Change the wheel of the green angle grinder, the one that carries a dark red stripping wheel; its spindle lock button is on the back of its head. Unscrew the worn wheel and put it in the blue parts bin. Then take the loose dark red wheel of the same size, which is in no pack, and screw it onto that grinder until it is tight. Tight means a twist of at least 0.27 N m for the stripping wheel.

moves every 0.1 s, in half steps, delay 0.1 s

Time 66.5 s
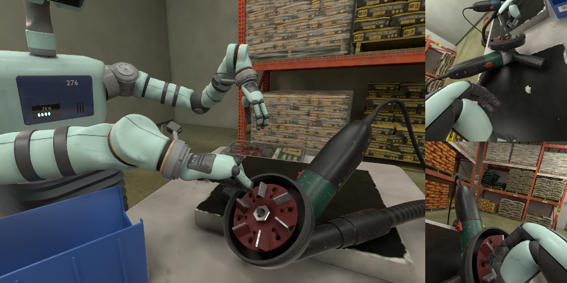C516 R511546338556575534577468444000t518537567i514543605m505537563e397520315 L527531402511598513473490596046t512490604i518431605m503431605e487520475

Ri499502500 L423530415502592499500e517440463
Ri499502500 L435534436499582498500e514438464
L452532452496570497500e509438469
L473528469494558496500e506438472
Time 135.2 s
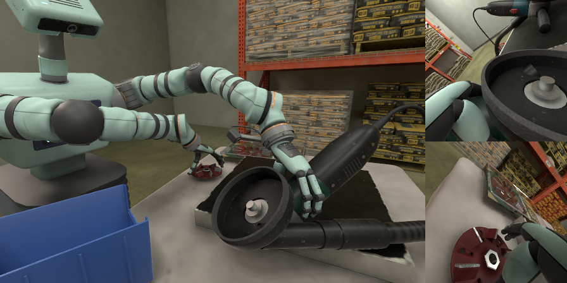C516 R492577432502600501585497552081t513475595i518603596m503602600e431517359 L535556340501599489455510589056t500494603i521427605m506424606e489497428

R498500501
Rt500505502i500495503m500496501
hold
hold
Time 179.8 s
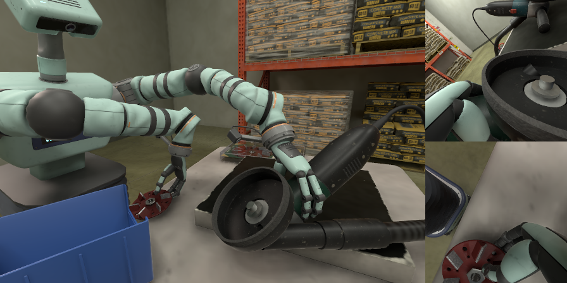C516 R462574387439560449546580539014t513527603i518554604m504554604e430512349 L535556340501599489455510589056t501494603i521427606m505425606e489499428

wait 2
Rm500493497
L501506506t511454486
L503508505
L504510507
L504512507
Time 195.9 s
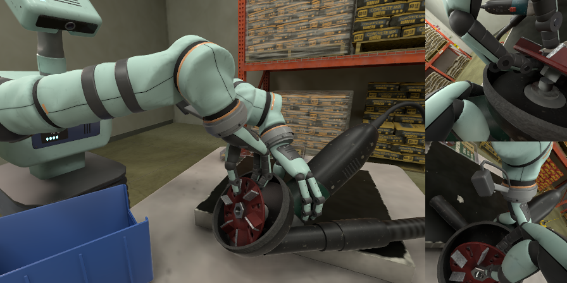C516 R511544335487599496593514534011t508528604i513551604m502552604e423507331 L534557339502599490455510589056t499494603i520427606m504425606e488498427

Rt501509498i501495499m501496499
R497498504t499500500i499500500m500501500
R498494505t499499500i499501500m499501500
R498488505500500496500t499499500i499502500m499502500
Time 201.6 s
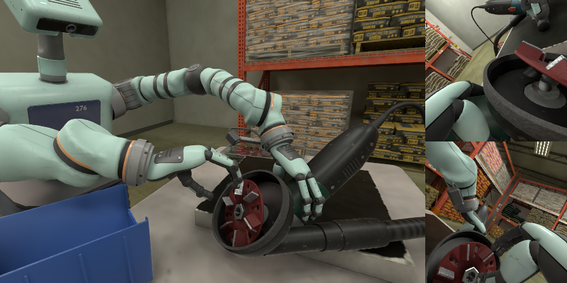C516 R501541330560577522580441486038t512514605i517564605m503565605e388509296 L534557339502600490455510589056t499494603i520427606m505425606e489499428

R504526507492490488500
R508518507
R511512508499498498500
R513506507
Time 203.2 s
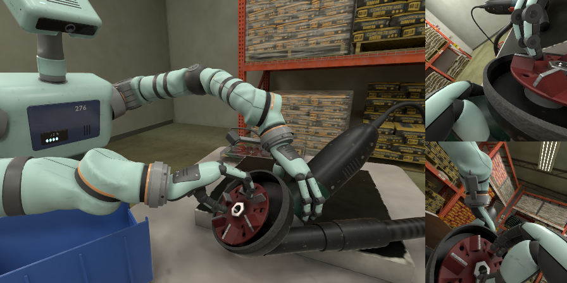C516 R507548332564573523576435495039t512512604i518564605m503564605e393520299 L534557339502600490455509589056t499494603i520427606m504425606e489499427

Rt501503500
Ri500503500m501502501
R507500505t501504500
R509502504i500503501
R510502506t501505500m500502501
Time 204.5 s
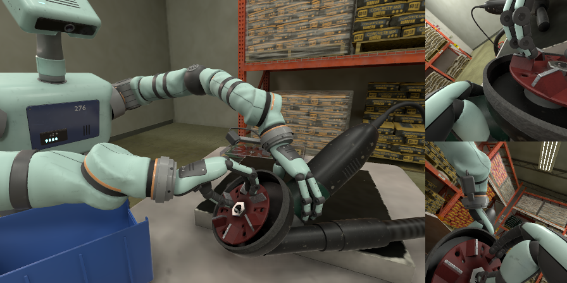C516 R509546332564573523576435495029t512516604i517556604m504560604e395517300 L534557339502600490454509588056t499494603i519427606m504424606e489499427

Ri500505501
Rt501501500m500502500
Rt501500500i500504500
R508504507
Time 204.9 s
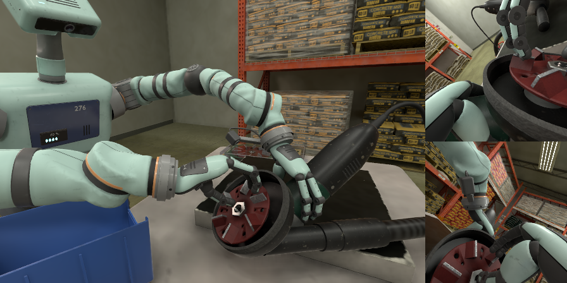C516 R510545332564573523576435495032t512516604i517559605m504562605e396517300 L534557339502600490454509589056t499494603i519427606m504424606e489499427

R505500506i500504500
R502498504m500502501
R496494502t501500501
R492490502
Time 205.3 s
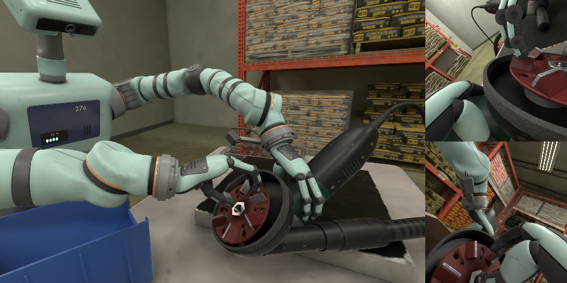C516 R510545332564573523576435495035t512515604i517562605m504563605e395517300 L534557339502600490455509589056t499494603i520427606m504425606e489499428

hold
R496494502t500499500i500501500
L497506508
hold
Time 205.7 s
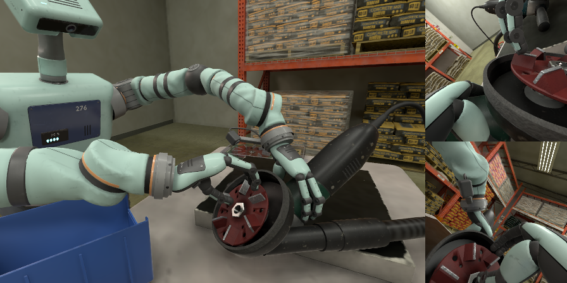C516 R509544332565573523575434495036t513515605i517564605m504564605e394517299 L534557339502600490455510589056t499494603i520427606m505425606e489499428

Rt500497500i500502500m500502500
R496504502t500492500i500508500m500508500
R493512504t500487500i500513500m500513500
R490516503t500483500i500518500m500517500
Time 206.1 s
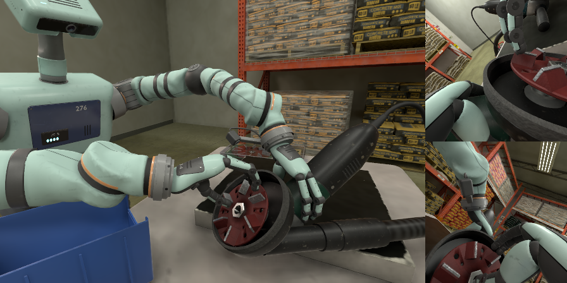C516 R508545332565573523575434495046t513510605i518569605m504569605e394518299 L534557339502600490455510589056t499494603i520427606m505425606e489499428

R490518503499500503500t500482499i500515500m500521499
R492518502t500482496i500517496m500525495
R495514503t500481492i500516493m500528489
R497508504t502479487i500516490m500526483
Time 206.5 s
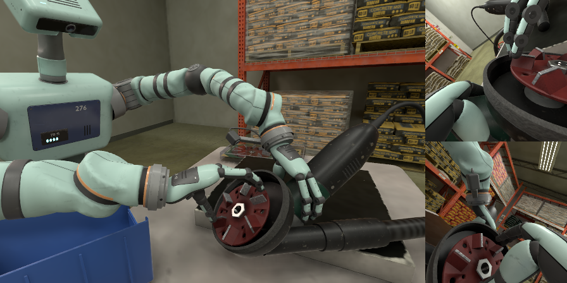C516 R506549332564573522576435495081t513489603i518590604m504595603e392521299 L534557339502600490455510589056t499494603i520427606m505425606e489499428

Rt499479484i500518486m500513489
Rt499490491i500512491m500502496
Rt499498498i500506496m500496502
Rt499502501
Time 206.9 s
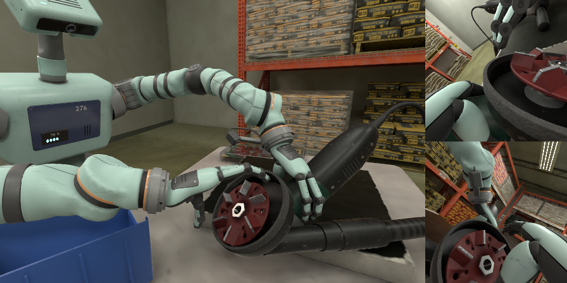C516 R506550332564573522576435495081t512469590i518609591m504611591e392522299 L534557339502600490455510589056t499494603i520427606m505425606e489499428

Rt500501501i500499501m500498501
Rt500502501i500496502m500497502
R494496501t501507505i500491506m500492506
R487494500499500498500t501511508i500489508m500489508
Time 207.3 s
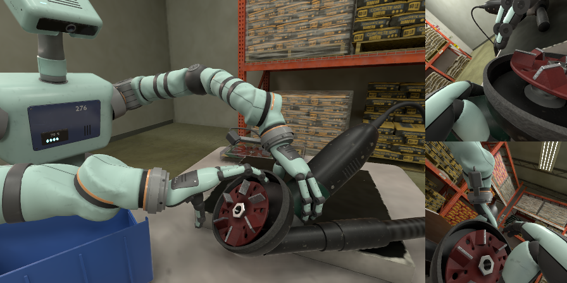C516 R506550332564574522576435495081t512471591i518607592m504608594e392522299 L534557339502600490455510589056t499494603i520427606m505425606e489499428

R487496500i500496502m500498500
R489498501t500497498i500501500m500499501
R492500502t500498499i500498502m500497502
Rt500499499i500498502m500496503
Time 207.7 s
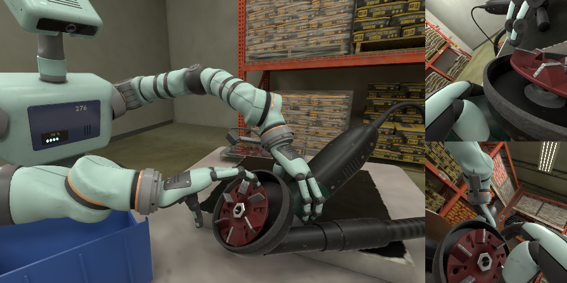C516 R504550331565573522576435495081t513477596i518601597m504602598e389522297 L534557339502600490455510589056t499494603i520427606m505425606e489499428

Rt500502501i500496502
Rt500503502i500498501
Rt500503502m500499501
Rt500512505i500491504m500494502
Rt501527507i500481506m500488503
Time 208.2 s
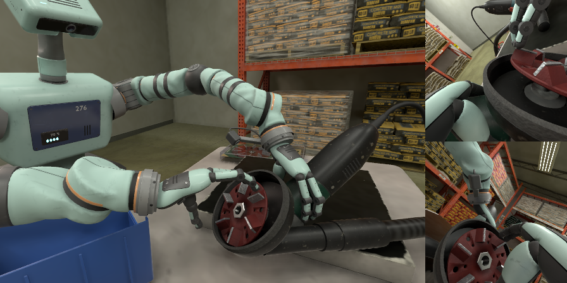C516 R503550331565573522575435495081t513480598i517597599m504599600e389523297 L534557339502600490455510589056t499494603i520427606m505425606e489499428

R503500505t501532506i500478505m500486503
R505502506t500491497i500508497m500502500
R505504506i500518494
R505504506t499478494i501521492m500509498
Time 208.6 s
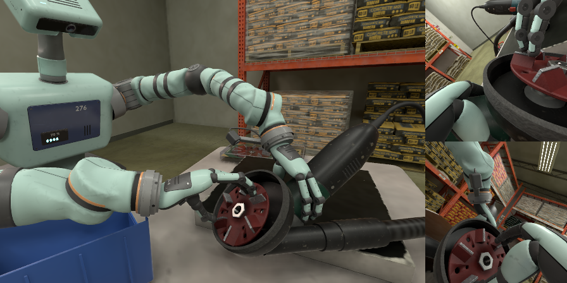C516 R504551331565573522575435495081t513496604i517587603m504592602e389523298 L534557339502600490455510589056t499494603i520427606m505425606e489499428

R504502504i500506497
R504500504i500499500m500503499
R504496504
R506494504i500498501
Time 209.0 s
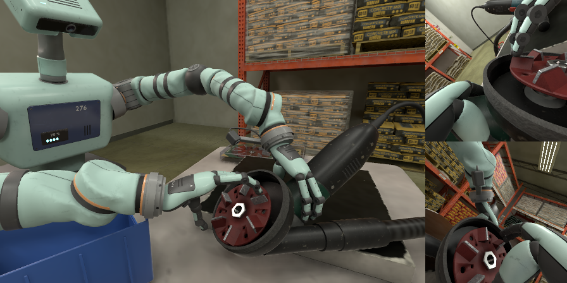C516 R505552332565573522575435495081t513482599i518598599m504598601e391524298 L534557339502600490455510589056t499494603i520427606m505425606e489499428

R507492505
R508490507
R507490505
R505490506m500499500
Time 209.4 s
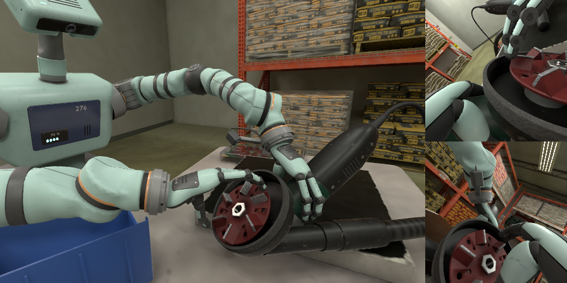C516 R507550332565573522575435495081t513480598i518597599m504599600e392523299 L534557339502599490455510589056t499494603i520427606m505425606e489499428

R504492504
R504494504t500502501
Rt500501500
hold
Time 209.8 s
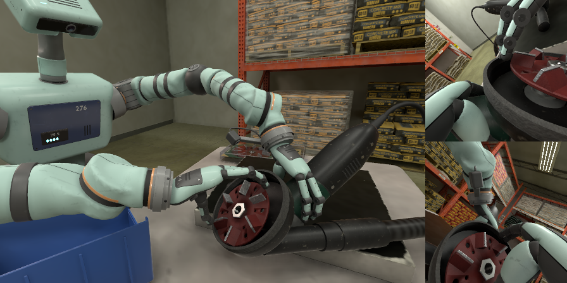C516 R508550333565573522576435495081t513481599i518597599m504598600e393522299 L534557339502600490455510589056t499494603i520427606m505425606e489499428

hold
R494488501t500504502i500495503m500495503
R486482498t500509505i500490506m500489505e493480495
R484482495t500510505i500489505m500488504
R486488494i500488503m500489502
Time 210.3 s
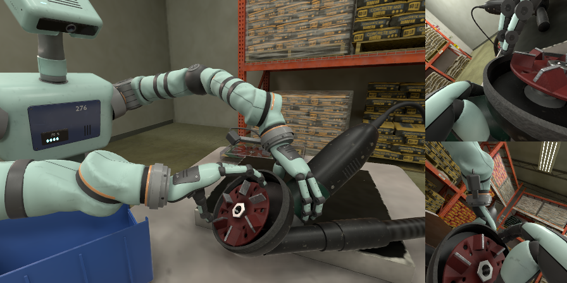C516 R507548332565573522576435495081t513484600i518595601m504596602e392520298 L534557339502600490455510589056t499494603i520427606m505425606e489498428

R487496497t500509502i500490501m500490501
R489502501t500508501i500490500m500487500
Ri500489500m500488500
R496500502t500505500i500494500m500495500
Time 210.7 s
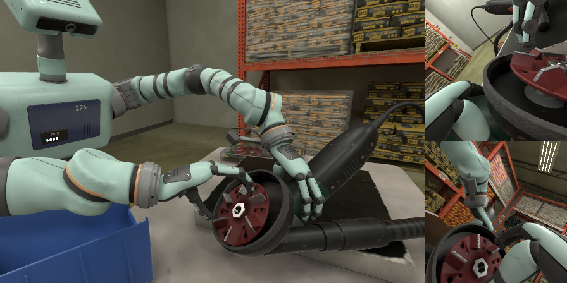C516 R504547331565573522576435495070t512496605i518579605m504579605e389519297 L534557339502600490455510589056t499494603i520427606m505425606e489499428

Rt500508500i500495500m500496500
Rt500505500
Rt500504500
Rt500504500
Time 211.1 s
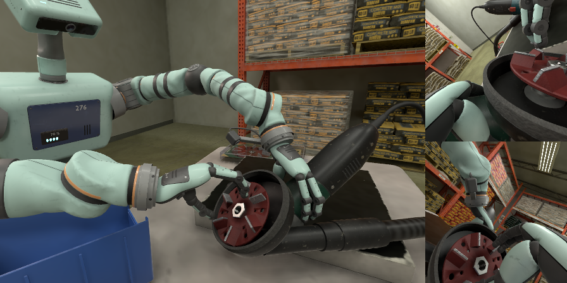C516 R503548331565573522576435495054t513504605i518571605m504571605e389519297 L534557339502600490455510589056t499494603i520427606m505425606e489499428

Rt500509500i500494500m500497500
Rt500501500i500499500m500499500e508490503
Rt500501500i500501500m500501500e510478502
Rt500498500e511476504
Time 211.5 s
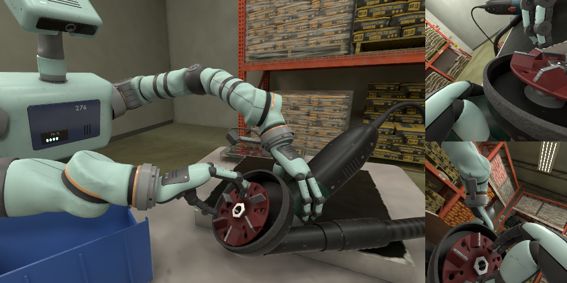C516 R503548331565573522576435495047t513509605i518568605m504569605e389518297 L534557339502600490455510589056t499494603i520427606m505425606e489499428

Rm500501500e512476505
hold
hold
hold
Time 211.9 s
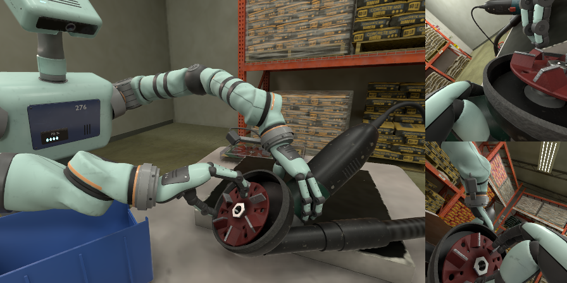C516 R503548331565573522575435495050t512508605i518570605m504571605e390513297 L534557339502600490455510589056t499494603i520427606m505425606e489499428

hold
R503498505
R505500506
R507502505
R508502507
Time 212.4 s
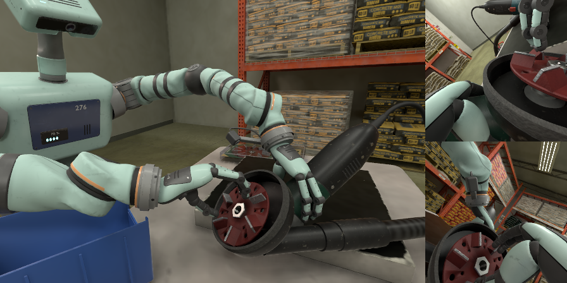C516 R504548331565573522576435495050t512508605i518570605m504571605e391513298 L534557339502600490455510589056t499494603i520427606m505425606e489499428

R510502506
R509500504
R506500504
R507502505t500501500
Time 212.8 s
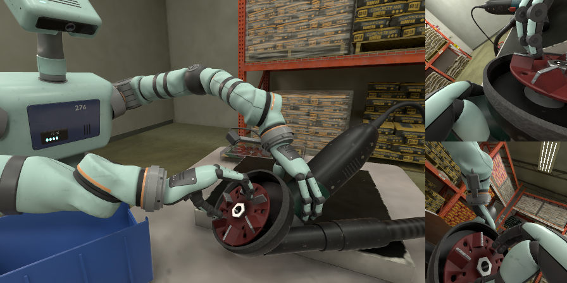C516 R506549331565573522575435495050t513507605i518569605m504570605e393515298 L534557339502600490455510589056t499494603i520427606m505425606e489499428

Ri500502501
L496506506
Rt500502500m499502501
R504504504i500504500m500501500
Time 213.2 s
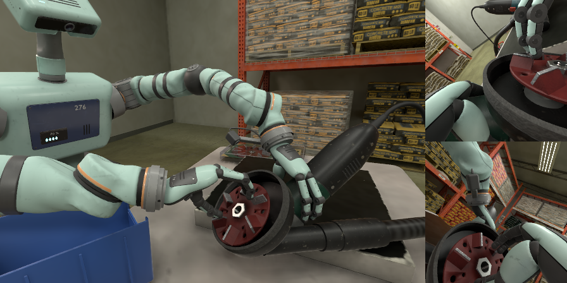C516 R506549331565573522575434495050t513507605i518569606m504570605e393515299 L534557339502600490454509589056t499494603i520427606m504425606e488499427

R505504506501502502500t500503500
R508502507510512506500
R508502507519522511500i500504500e521476512 L497506508
R509502509523528511500 Lt514454487i499528495m498518497
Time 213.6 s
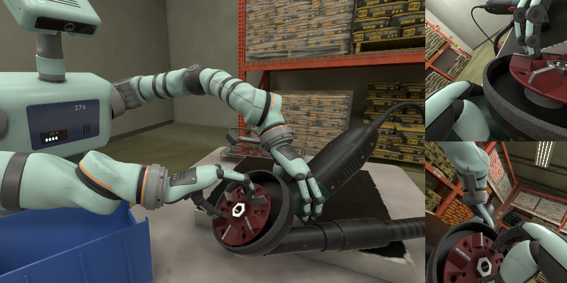C516 R506549331564574522577437487051t512507604i518569605m504571605e394513299 L534557339502600490454509588056t499494603i519427606m504425606e488499427

R509502509523530511500t501503500i500505500
R509502509525528510500m500499501
R509502509525528510500
R507502510523530511500t502503500
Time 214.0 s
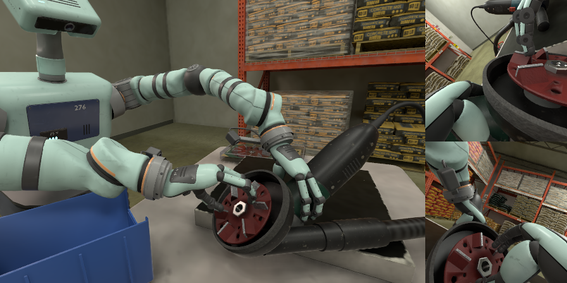C516 R507548331563574523576446464051t512507604i518570605m504572605e396509301 L534557339502600491455509589056t499494603i521427606m503425606e488499427

R507504510522530509500m499499501
R506504508524528508500t502504500e523500515
R508502507525528510500t502510500i500496500m500497500
R508502507525528510500t502516499i500491500m500495500
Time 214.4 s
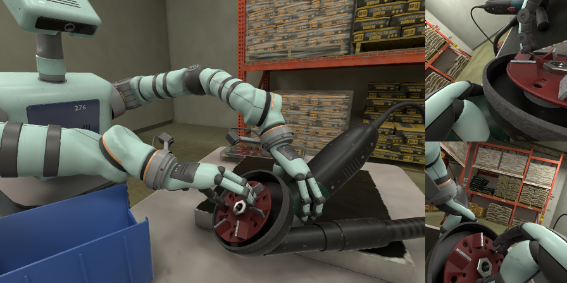C516 R507548332564574522567461437053t512507604i518574605m503571605e399508303 L534557339502600491455509589056t499494603i521427606m503424606e489499427

R508502507525528510500t502519498i500488499m501494499
R508504507525530510500t502512498i500490499m500496499
R506504508522528509500t501504500i500494500m500499500
R505504506514516506500t501498501i500498500m500502501
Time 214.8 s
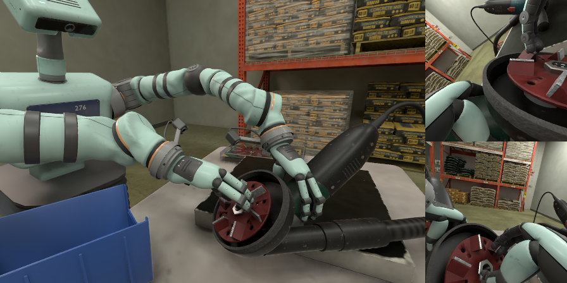C516 R508547332564574522553479418034t512519603i518566605m503566604e403508305 L534557339502600491455509589056t499494603i521427606m503425606e489499427

R505504506t501495501i499500500
R505506506501502502500t502494501i499502500m500503500
Rt502493501
Rt502492501i500503501
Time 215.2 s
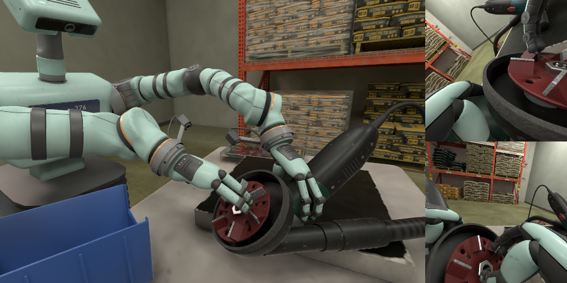C516 R508547332563574522549483415035t511519604i518565605m503567605e404507306 L534557339502600491455509589056t499494603i521427606m503425606e489499427

R504506507m500502501
R497510508t501490501i500506501m500504501
R493514508498498501500t501485501i500511500m500507501
R498512505490488498500t500483500i500513500m500509500
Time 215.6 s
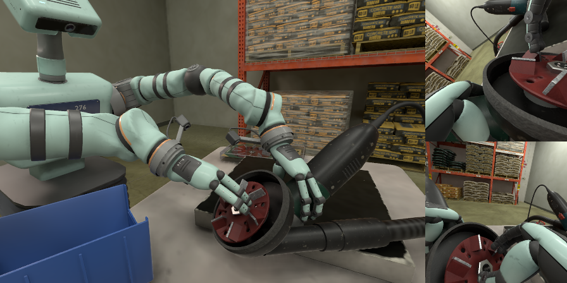C516 R507548332563574522549483415041t513515604i518567606m503571605e404508306 L534557339502600491455509589056t499494603i521427606m503424606e489499427

R506508504481476494500t500484500i500513500m500509500e493504495
R509506504476472492500t499486499i500511499m500509500 Lt513454487m500518497
R507506505474472493500t499488499i500509499m500507500
R507506505477470494500t499490498m500507500
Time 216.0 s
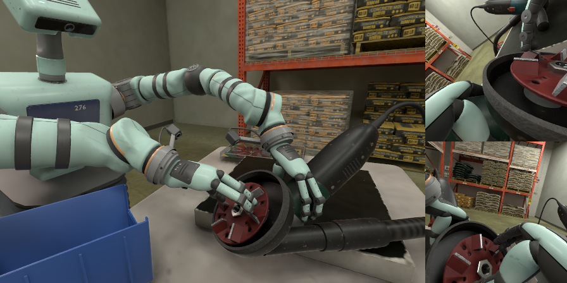C516 R507548331564574522559471425062t514503605i518579606m503576605e402508304 L534557339502600491455509589056t499494603i521427606m503424606e489499427

R507504505476470492500t498492499i500499500m500508501
R506504504476470492500t499494499i500497500m500509501
R506504504476470492500i500497500
R507504505476470492500t500499499m500509500
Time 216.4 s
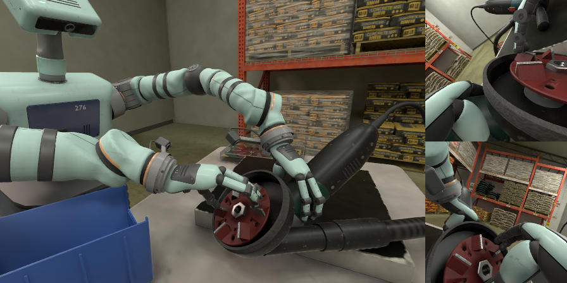C516 R507548331563574522572453449073t512494604i518581605m503578605e398509302 L534557339502600491455509589056t499494603i521427606m504424606e489499427

R505504506476470492500t500501500i500499500m501508500
R505504506476470492500t500502500e500508500
R507502505476472492500t500503501
R507502505474472493500t500504501m501505501
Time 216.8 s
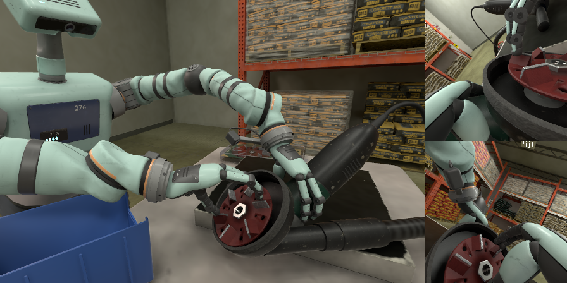C516 R507548331563574522577441475074t512494603i518580605m503582604e396509300 L534557339502600491455509589056t499494603i521427606m504425606e489499427

R505502506476472492500t501505501
R505504506487482495500t501505501m500503501
Rt501508502i500497501m500499501
R506504508498498501500t501515502i500492501m500495501
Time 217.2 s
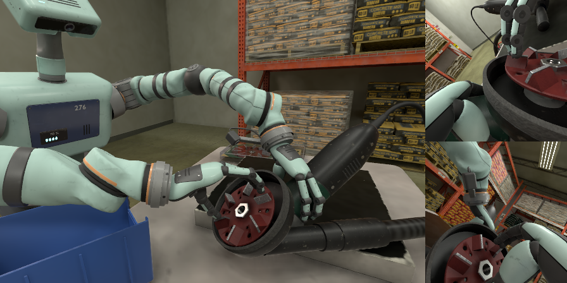C516 R508548331563574522577436495073t512495604i518579605m504583605e395511300 L534557339502600491455509589056t499494603i521427606m504424606e489499427

Rt501521501i500488500m500492500
Rt501530500i500484500m500489500
R504506507t501525499i500487500
R503504505t501514499i500494500m500495500
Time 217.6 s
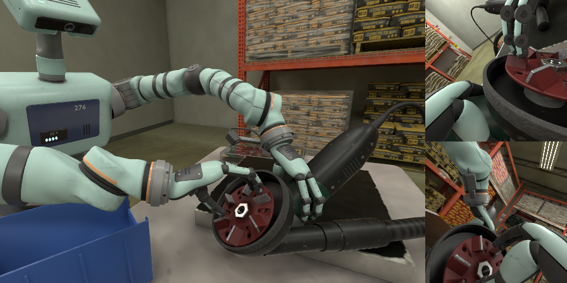C516 R508547331563574522577436495058t512505605i518572606m503578605e395511300 L534557339502600491455509589056t499494603i521427606m504424606e488499427

R500500504t501502499i500501500m500501500
R497494504t500495500i500504500m500503500
R492488502t500491500i500506500m500504500
R483478497t500494499i500501499m500497500
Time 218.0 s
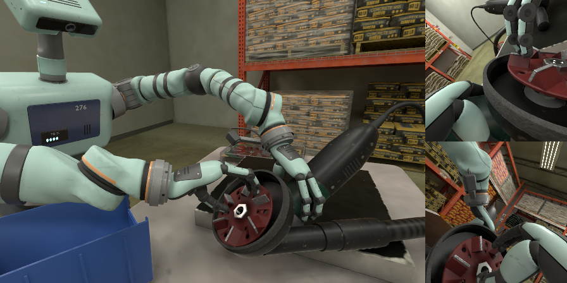C516 R507547331563575522577436495047t513513605i518571606m503575605e395510299 L534557339502600490455509589056t499494603i521427606m504425606e489499428

R475468495t500491499i500505499m500501500
R479470497t500490499i500507499m500504500
Rt500492500i500507500m500506500
hold
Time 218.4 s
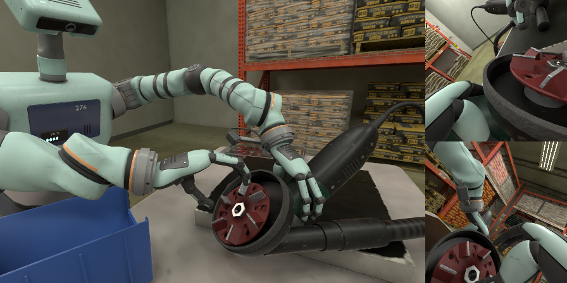C516 R503542330563574522577436495059t513504604i518576605m503576605e391506297 L534557339502600490455509589056t499494603i521427606m504425606e489499428

R499496503 L498484505500500500500
hold
L496486504i496528494m500517497
hold
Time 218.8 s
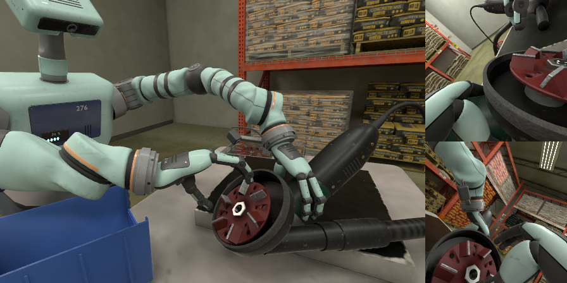C516 R503542330563575522577436495068t513499604i518580605m503580605e390505297 L535556339502600492455509589056t501494603i522427606m504425606e488498427

hold
hold
Re503522501
Re502538499
Re499548498
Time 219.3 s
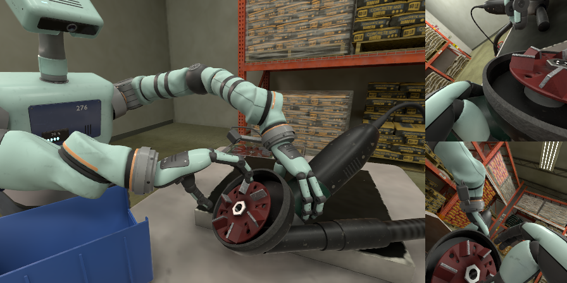C516 R503542330563575522577436495068t513499604i518580605m503580605e390506297 L535556339502600491455509589056t500494603i521427606m504425606e488498428

Re500550500
Re501552502
Re500554504
Re502556508
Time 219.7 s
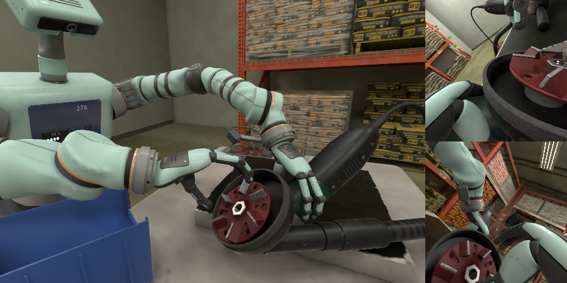C516 R503542330563575522577437495068t513499604i518580605m503580605e388515296 L535556339502600491455509589056t500494603i520427606m505425606e489498428

Re501560511
Re504552512
hold
hold
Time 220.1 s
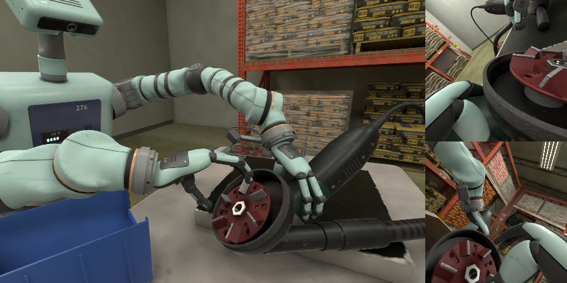C516 R503542330563575522577437495068t513499604i518580605m503580605e387527298 L535556339502600491455509589056t500494603i520427606m505425606e488498428

hold
R482500522493498504500t500504500i500497500m500497500
R468502543485496510500t500506500i500492500m500491500
R458504554478494515500i500490500m500490500
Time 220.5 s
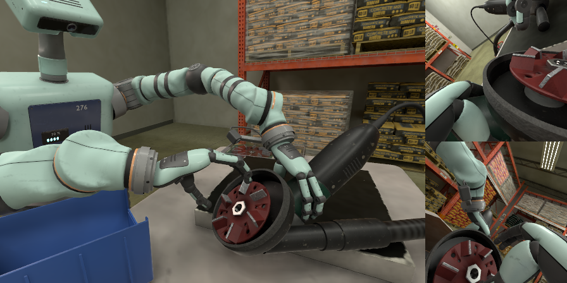C516 R502542331562576521578437497066t513500604i518579605m503579605e387528298 L535556339502600491455509589056t500494603i520427606m505425606e488498428

R455506562478492518500t500505500i500495500m500495500
R457508566477492521500t500505500i500496500m500496500
R464508567475492521500t500501500i500499500m500499500
R485510568474490520500t500512499i500492499m500495499
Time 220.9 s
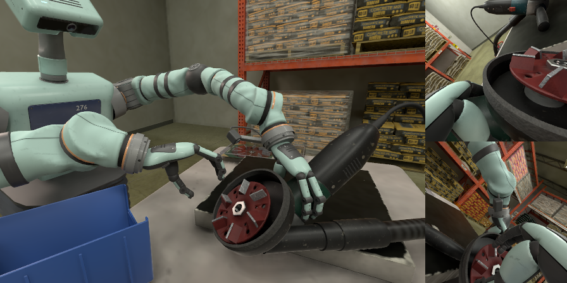C516 R493545343551585511585448511051t513507604i518570605m503570605e388523297 L535556339502600491455509589056t500494603i520427606m505425606e488498428

R509516567476490519500t500502500i500499500m500499500
R531518563476492519500t500510500i500494500m500496500e578472549
R544518561478494518500t500497500i500503500m500501500e583472559
R549518558478494518500t500497500m500501500
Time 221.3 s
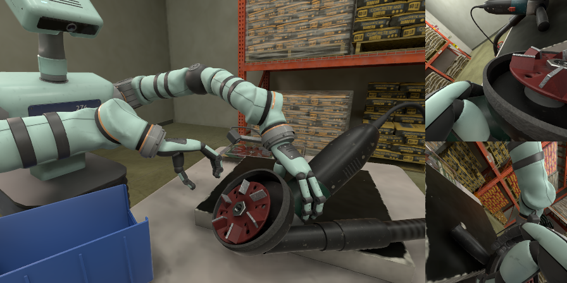C516 R494549356537593497590464525041t513513604i518566605m503567605e400517304 L535556339502600491455509589056t500494603i520427606m505425606e488498428

R550518556479492517500
R544514552480494514500
R537512544483496511500
R528508533488496508500
